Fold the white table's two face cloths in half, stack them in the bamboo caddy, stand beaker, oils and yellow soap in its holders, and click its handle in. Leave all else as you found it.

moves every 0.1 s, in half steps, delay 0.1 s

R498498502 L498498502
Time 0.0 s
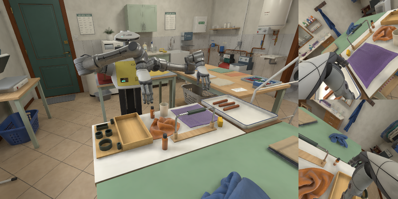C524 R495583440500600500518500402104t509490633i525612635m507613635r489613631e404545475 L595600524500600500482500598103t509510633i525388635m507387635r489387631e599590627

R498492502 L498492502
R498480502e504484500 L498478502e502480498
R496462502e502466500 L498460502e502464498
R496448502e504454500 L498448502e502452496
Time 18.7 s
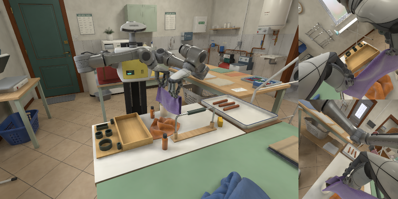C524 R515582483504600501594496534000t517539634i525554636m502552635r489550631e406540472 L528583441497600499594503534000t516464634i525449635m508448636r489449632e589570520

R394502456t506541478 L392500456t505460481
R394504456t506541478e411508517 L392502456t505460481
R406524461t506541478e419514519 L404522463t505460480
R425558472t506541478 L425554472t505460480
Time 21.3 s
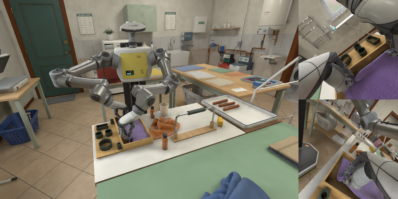C524 R453628458503600501594496534000t517539634i525554636m502552635r489550631e355564490 L465628417497600498594503534000t516464634i525449635m508448636r489449632e534584499

Rt506541478 Lt505460481
Rt506541478 L500496502t505460481
Rt505540480 Lt505461482i493521489m497512493
Rt503530487i496486493m503495496r500506501 Lt503471488i496511494m498505495r500495500
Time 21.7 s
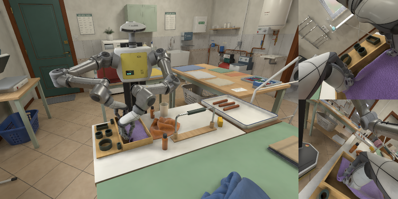C524 R453628458503600501594496534000t517539634i525554636m502552635r489550631e355564490 L465628416497600499594503534000t516464634i525449635m508448636r489449632e534584499

Rt500508496i499504499m503507500r500513501 Lt500491497i500492501m499490500r500486500
Rt499492500i500515500m502516501r500518502 Lt499506500i501482501m500482500r500482500
Rt498489500i501518501m502515500r500517501 Lt498510501i502482500m499482500r500488500
Rt498486501i501515499m502515500r500510500 Lt498513502i501485499m499487500r500491500
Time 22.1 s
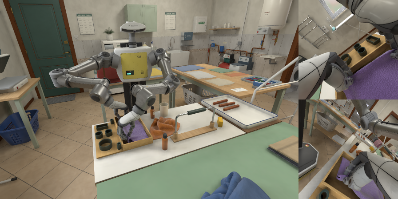C524 R453628458503600501594496534009t517538633i524564635m505563635r489565632e355565490 L465628416497600499594503534010t517462633i525437636m507435635r489434631e534584499

Rt499494500i500505499m501507500 Lt499506501i500494500m500495500
Rt500499500m500502500 Lt500501500i500499500
Li500502500
Rm500499500 Lm500497501
hold
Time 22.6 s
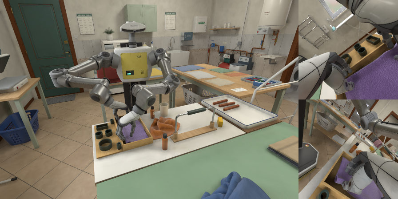C524 R453628458503600501594496534026t515529634i525572635m507572635r489572632e355565490 L465627416497600498594504534025t515471634i525428635m506429634r489428631e534584499

hold
R502494502 L502494504m501496502
R502472502 L502472504e502480494
R504450500 L508448506500498500500
R521446491498508500500 L541444520500490500500m500501500
R537460484500518500500 L576460536500482500500
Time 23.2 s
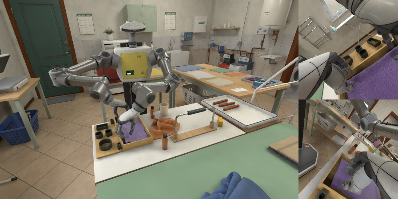C524 R453623457504600501594496534026t515529634i525572635m507572635r489572632e355562490 L465622417497600498594504535027t515471634i525428635m507426636r489428631e536581499

R543478480500528500500e521488485 L602482544502476500500m499502499
R539490482500534500500 L609496548502474500500
R535498484500538500500 L609506550502472500500m500501499
R535500484500538500500 L607508550500472500500
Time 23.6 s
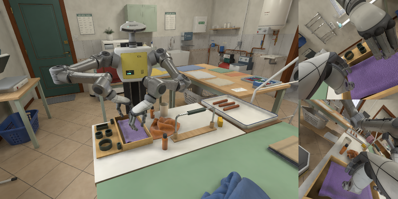C524 R461617453503600501598497517026t515529634i525572635m507572635r489572632e358559487 L484617424497600498587503549026t515471634i525428635m506428636r489428631e556587506

R539502482498538500500 L609508550500472500500
R543502478498540500500 L611508550502474500500
R547502479498540500500 L611508550502474500500
R545504479498538500500 L609508548502474500500
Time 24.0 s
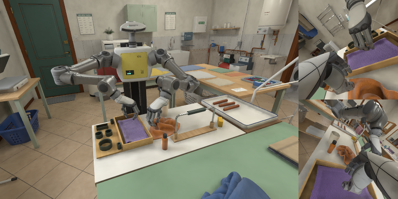C524 R469618449503600500599497489026t515529634i525572635m507572635r489572632e362560485 L506619434497600497576504565026t515471634i525428635m507428635r489428631e575594520

R545504479498538498500 L605508548502474500500
R545504477498540498500 L600508546502474498500
R545504477498540498500 L580506537500480498500
R545506477498538500500 L557504527500486500500
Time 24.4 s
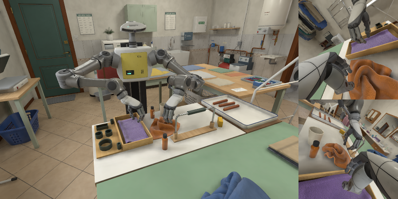C524 R478618444503600499593497462026t515529634i525572635m507572635r489572632e370565482 L528621444498600497562504578026t515471634i525428635m507428635r489428631e590596536

R545506477498538500500e555528485 L529502514
R545504477498540500500
R543504476498540500500
R543504478498538500500
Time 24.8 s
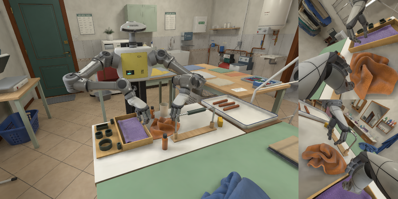C524 R488619438503600498579496438026t515529634i525572635m507572635r489572632e381571479 L536621447498600497557504582026t515471634i525428635m507428635r489428631e594597541

R543504478498538500500
R543504478500538500500
R543504478500538500500
R541504480498536500500
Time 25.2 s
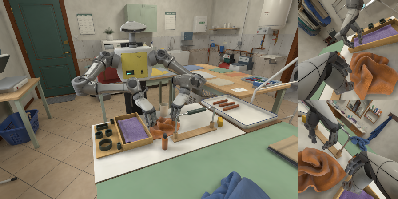C524 R497621433502600498559497419026t515529634i525572635m507572635r489572632e394576477 L536621447498600497557504582026t515471634i525428635m507428635r489428631e594597541

R531502484498528502500
R521502489498520502500
R510500495498510500500
hold
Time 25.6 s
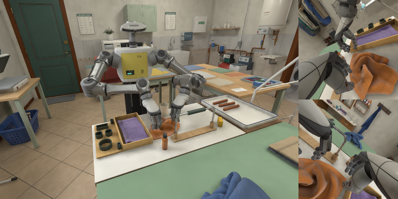C524 R505621429501600497541497409026t515529634i525572635m507572635r489572632e406578476 L536622447498600497557504582026t515471634i525428635m507428635r489428631e594597541

hold
hold
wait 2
R494500502 L496498502
hold
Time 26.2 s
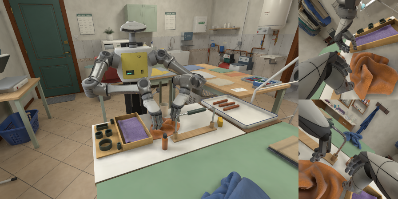C524 R505621429501600496540496408026t515529634i525572635m507572635r489572632e407578476 L536621447498600497557504582026t515471634i525428635m507428635r489428631e594597541

hold
hold
hold
R500516500500504500500t499496500i500504500m500505500r500505500 L498516502t499504500i500496500m500496500r500496500
R500534500500508500500t499493500i500506500m500507500r500507500e512514505 L498534502t499507500i500493500m500493500r500493500
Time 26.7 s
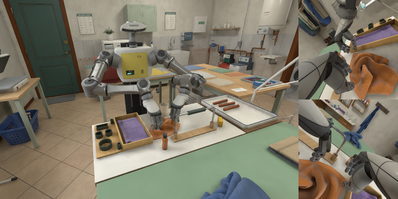C524 R505622429501600496540496408026t515529634i525572635m507572635r489572632e407578476 L535622447498600497557504582026t515471634i525428635m507428635r489428631e594597541

R500546500500510500500t499494500 L500546500500502500500t499506500
R500544498500508500500i500503501 L500546500
R500538500500506500500 L500538502
R498526502 L498526504
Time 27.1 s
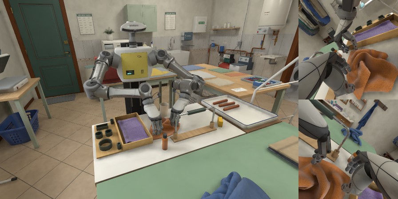C524 R505630428501600497534497406039t514523634i525578635m507579635r489579632e409582478 L535630447498600497558504581039t514477634i525422635m507421635r489421632e593601543

R498520502 L498520502
R498516500 L498516502
R498510502 L498510502
R498506502
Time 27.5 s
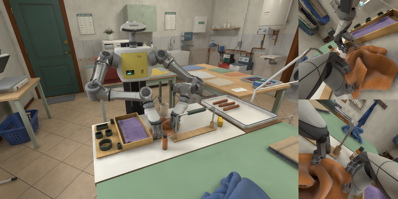C524 R505635428501600497533496406040t514523634i525579636m507579635r489579632e410585479 L535635447498600497558504581039t514477634i525422635m507421635r489421632e592603544

hold
Ri500500499
Rt500502500i500497499m500499500r500497500 Lt500498500i500501500m500501500r500502500
Rt501505501i500495500m500496501r500494500 Lt501495500i500505500m500504500r500505500
Rt501505500i500496500 Lr500505500
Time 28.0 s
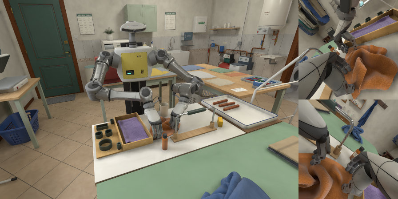C524 R505635428501600497533497406039t514523634i525578635m507579635r489578632e410585479 L535635447498600497558504581039t514477634i525422635m507421635r489421632e592603544

Ri500496500m500495500r500494500 Li500505500m500504500r500505500
Rt501506500i500495500m500494500r500494500 Lt501495500i500505500m500504500r500505500
Rm500494500r500494500 Li500505500m500504500r500505500
Rt501505500i500496500m500495500r500494500 Lt501495500i500505500m500505500r500506500
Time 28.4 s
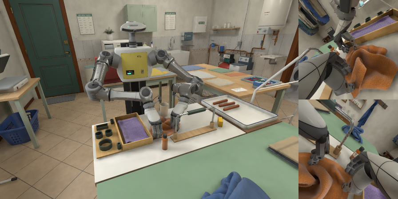C524 R505635429501600497533497406031t514525634i525573635m507573635r489570632e410585479 L536635447498600497558504581031t514474634i525427635m507426635r489428632e592603544

Rt501507500i500495500m500494500r500494500 L498506500t501495500i500505500m500505500r500506500
Rt501507500i500495500m500494500r500494499 Lt501495500i500505500m500505500r500506500
Rt501507500i500495500m500494500r500494499 Lt501494500i500505500m500505500r500506500
Rt501508499i500495500m500494499r500494500 Lt501494500i499505500m500505500r500506500
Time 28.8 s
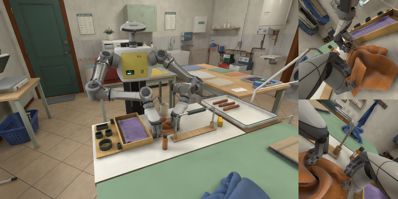C524 R505635429501600497533497406021t515529635i525567635m507566636r489563632e410585479 L536635447498600497558504581022t515471634i525433636m507432635r489435632e592603544

Rt501509499i500495500m500494500 Lt501494500i499506500m500505500r500506500
Rt501508499i500495500m500495500r500495500 Lt501493500i500506500m500505500r500506500
Rt501507500i500494500m500495500r500494500 Lt500498500i500506500m500505500r500506499
Rt501506500i500494500m500494500 Lt500499499i500507499m500506499r500506499
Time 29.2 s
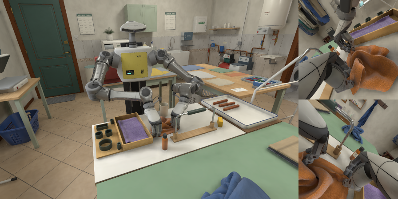C524 R505635428501600497533497406008t516536635i525561636m507559636r489557632e410585479 L536635447498600497558504581013t516467635i525439636m507437636r489442632e592603544

Rt500502499i500494499m500494499 Li500508499m500506499r500505500
Ri500493499m500494499 Li500507498m500506499
Rt502513497i499494498m499496498 Lm500506500
Rt503529490i497487494m499493495 Li499504499m499506500
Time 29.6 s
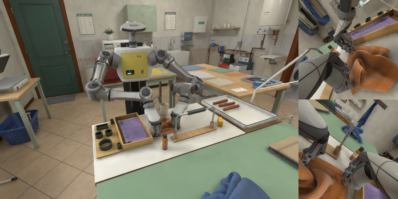C524 R505635428501600497533496406003t516536635i526556636m507555636r489552632e410585479 L535635447498600497558504581009t515468634i526445636m507441636r489448632e592603544

Rt506542481i495481490m499489493 Lt501490498i498504499m499503498
Rt506544478i494478489m499487493 Lt503474492i496513495m499508495
Rt506542478m498487493 Lt505460483i494520490m499512493
Rt506542478i495477488 Lt506457480i493522489m499514493
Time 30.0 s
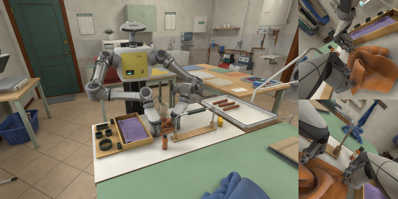C524 R505635428501600497533496406000t517540635i525556636m509555636r489552632e410586479 L535635447498600497558504581006t516467634i525447635m507443636r489448632e592603544

Rt506543478i495476488m496486493 Lt505458480i493522488
Rt506543478 Lt505458480i493523488m499514493
Rt506543478 Lt506458480m499515493
Rt506543477m497485492 Lt505458480
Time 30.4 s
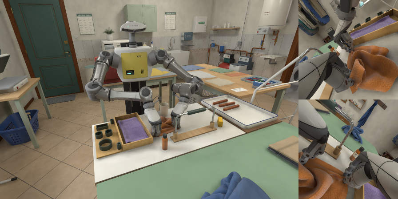C524 R505635428501600496533496406000t517540635i525556636m509555636r489552632e410586479 L535635447498600497558504581003t516464634i525447635m507443636r489449632e592603544

Rt506543477i494475488 Lt506458479
Rt506543477 Lt506458479m496515492
Rt506543477 Lt506458479
Rt506543477 Lt506458479
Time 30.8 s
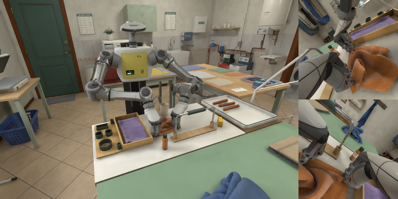C524 R505635428501600496533496406000t517540635i526555636m504552635r489551631e410585479 L535635447498600497558504581003t516464634i525447635m509444636r489449632e592603544

R498504502t506543477 L500502502t506458479
R498498502t506543477 L500498502t506458479
R500488504t506543477 L496486500t506458479
R502474506t506543477 L492472500t506458479
R504464506t506542478i493476488 L490464499t506458479
R504464506t506542478 L492464500t506458479
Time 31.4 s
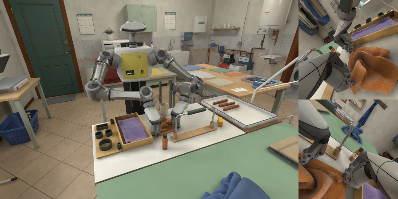C524 R506633429501600497533497406000t517541635i526555636m504552635r489551631e410585479 L535633446498600497558504581003t516464634i525447636m509444636r489449632e592602543

R502476506t506542478 L494476500t506458479
Rt506542478 L496488500t506458479
Rt506542478 Lt506458479
Rt506542478 Lt506458479
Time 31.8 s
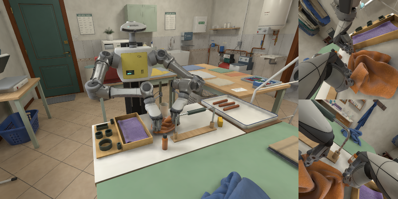C524 R507628429501600497533496406000t517541635i526555636m504552635r489551631e411582478 L534628446498600497558504581003t516464634i525447636m509444636r489449632e592600542

Rt506542478 Lt506458479
Rt506542478i493476488 Lt506458479
Rt504534483i495483492m502492495r500504500 Lt506458479
Rt500511494i499502499m502507499r500514501 Lt506458479
Rt497487499i499519500m502520500r500522501 Lt506458479
Rt497480500i500520500m501526501r500523500 Lt506458479
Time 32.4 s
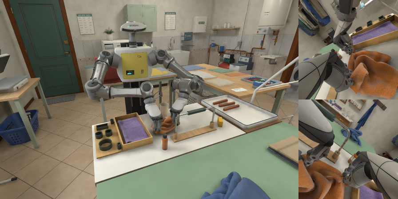C524 R507628429501600497533497406000t517542634i527557636m505554635r489556632e411582478 L534628446498600497558504581003t516464634i525447636m509444636r489449632e592600542

Rt496476501i498521498m501521500r500515499 Lt506458479
Rt498489500i499510499m501509500 Lt506458479
Rt500498500i499503500 Lt506458479
Lt506458479
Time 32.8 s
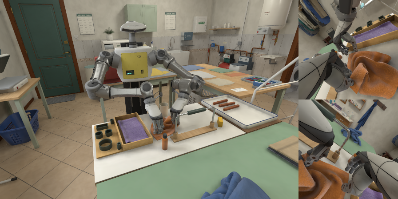C524 R507628429501600497533497406042t514521634i525580635m507580635r489578631e411582478 L534628446498600497558504581003t516464634i525447636m509444636r489449632e592600542

Rm500499500 Lt506458479
Lt506458479
Lt506458479
Lt506458479
R498496500 Lt506458479
Lt506458479
Lt506458479
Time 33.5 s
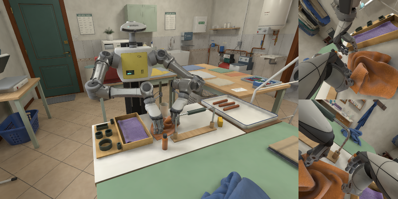C524 R507628429501600497533497406039t514523634i525579636m507579635r489579631e411582478 L534628446498600497558504581003t516464634i525447636m509444636r489449632e592600542

Lt506458479
L498496502t506458479
Lt506458479
Lt506458479
Lt506458479
R496512504 L502512504t506458479
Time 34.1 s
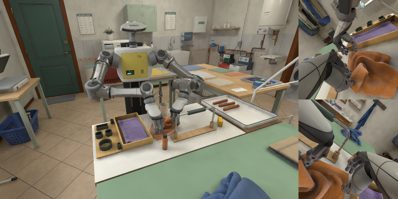C524 R507628429501600497533497406039t514523634i525579636m507579635r489579631e411582478 L534628446498600497558504581003t516464634i525447636m509444636r489449632e592600542

R494530504e498512504 L508528506t506458479
R492540504 L508530506t506458479
R494534502 L504514504t506458479
R496522502 Lt506458479
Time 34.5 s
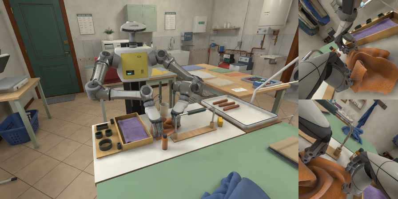C524 R506634430501600497533497406039t514523634i525579636m507579635r489579631e410584478 L536632447498600497558504581003t516464634i525447636m509444636r489449632e593602543

L498498502t506458479
R498506502 Lt506458479
Lt506458479
Ri500498499r500499500 Lt506458479
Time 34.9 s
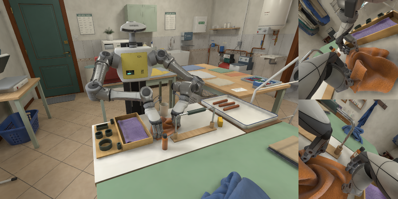C524 R506635429501600497533497406039t514523634i525579636m507578635r489579631e410586479 L536633447498600497558504581003t516464634i525447636m509444636r489449632e593602544

Rt501503500i500495499m500496500r500496500 Lt506458479
Rt501504500i500494500r500495500 Lt506458479
Ri500496500m500496500r500495500 Lt506458479
Rt501504500i500496500m500496500r500495500 Lt506458479
Rt501504500i500495500m500496500r500495500 Lt506458479
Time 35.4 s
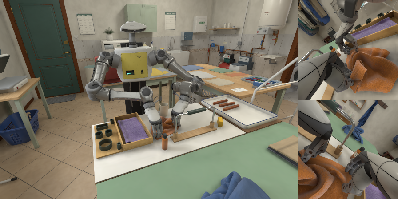C524 R506635430501600497533497406034t514524634i525574635m507575635r489574631e410586479 L536633447498600497558504581003t516464634i525447636m509444636r489449632e593602544

Rm500496500r500495500 Lt506458479
Rt501505500i500495500m500496500r500495500 Lt506458479
Rt501505500i500495500m500496500r500495500 Lt506458479
Rt501505500i500495500m500496500r500495500 Lt506458479
